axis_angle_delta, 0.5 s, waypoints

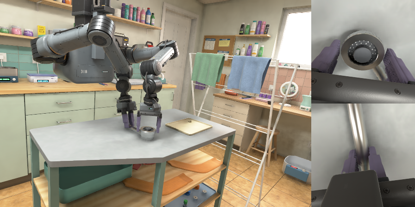R 343 46 20, 34 -2 -94, -8 -100 0, 24. L 486 34 48, 0 0 -100, -70 -72 0, 83. Base. Camera 1055 -629 380, -62 75 -23, 76 65 10

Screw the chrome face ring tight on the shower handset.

right position: 0.0 0.0 0.0; rotation: 0.59 0.66 -0.47 0.1; gripper: 0.0
left position: 0.0 0.0 -0.1; rotation: 0.00 0.00 1.00 58.9
